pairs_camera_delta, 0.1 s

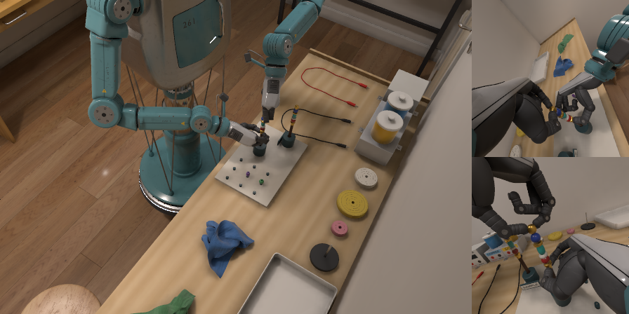R 91 -77 1333, 67 -10 73, 59 67 -45, 0, tips 18 35 106, 20 55 108, 6 44 64. L 93 -124 1262, -5 58 81, 3 -81 58, 2, tips 18 -34 106, 18 -57 108, 7 -45 64. Base. Camera 1133, 5 -59 -81

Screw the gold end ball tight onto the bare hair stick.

R: position x=+1 y=+0 z=-1 rotation rx=-0.1 ry=+0.0 rz=+0.0 grip=+1 thumb thumb_x=+1 thumb_y=+7 thumb_z=-3 index index_x=+1 index_y=-7 index_z=-4 middle middle_x=+0 middle_y=+0 middle_z=+0 | L: position x=-1 y=+1 z=+0 rotation rx=-0.9 ry=+12.0 rz=+17.2 grip=-2 thumb thumb_x=+0 thumb_y=-8 thumb_z=-3 index index_x=+1 index_y=+7 index_z=-3 middle middle_x=+0 middle_y=+0 middle_z=+0 | base forward=+0 left=+0 turn_left=+0.0
